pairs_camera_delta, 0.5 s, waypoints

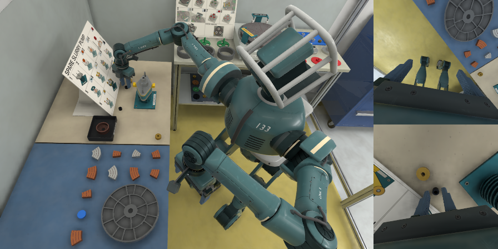R -333 -219 1232, -7 61 79, 88 42 -24, 30. L 11 180 677, -8 61 79, -61 -66 45, 110. Base. Camera 889, 8 -61 -79

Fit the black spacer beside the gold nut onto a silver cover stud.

R: position x=-1 y=+8 z=+10 rotation rx=+0.0 ry=+0.0 rz=+0.0 grip=-30 | L: position x=+0 y=+0 z=+0 | base forward=+0 left=+0 turn_left=+0.0
